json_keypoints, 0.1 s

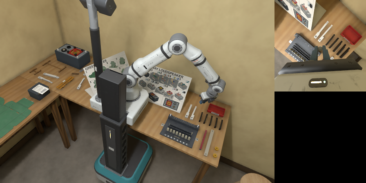R 236 -494 1026, 22 24 -95, 71 -70 -1, 15. Base. Camera -869 -493 2012, 67 31 -68, 46 -89 5
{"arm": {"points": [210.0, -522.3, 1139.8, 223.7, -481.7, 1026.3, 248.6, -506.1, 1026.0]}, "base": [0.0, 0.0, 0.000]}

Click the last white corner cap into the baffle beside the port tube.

{"arm": {"points": [259.6, -503.6, 1157.1, 282.9, -470.7, 1043.7, 295.6, -486.2, 1043.5]}, "base": [-0.1, 0.0, 0.000]}
